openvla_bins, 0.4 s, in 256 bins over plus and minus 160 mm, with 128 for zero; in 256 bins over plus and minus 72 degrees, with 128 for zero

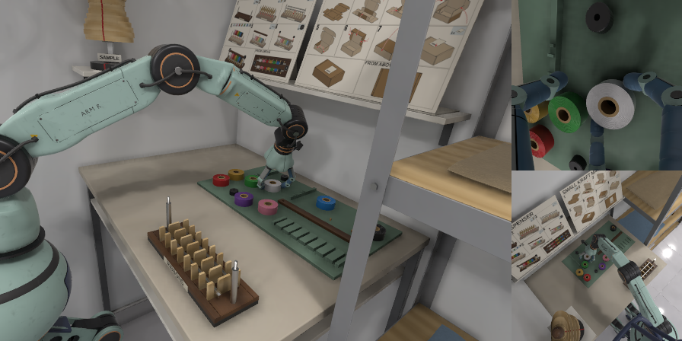R 52 32 1042, -20 65 73, 22 76 -61, 70, tips 0 -45 147, 36 21 147, -36 21 147. Base. Camera 450, 8 -92 -37

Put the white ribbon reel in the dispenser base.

128 128 128 128 128 127 149 128 128 128 131 129 128 125 129 128 128 128 128
